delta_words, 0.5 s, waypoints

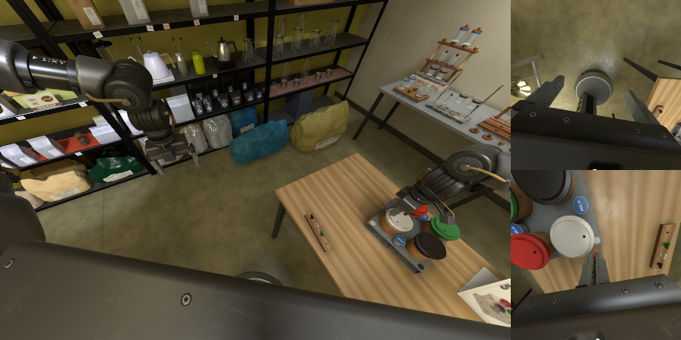R 522 602 261, 0 100 0, -88 -1 -48, 3. L -265 465 371, 0 100 0, 95 0 30, 110. Base. Camera 777, 0 80 61, 100 0 0

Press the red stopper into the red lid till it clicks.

R right 116 away 39 ccw 5 close 3 L right 0 B500500500
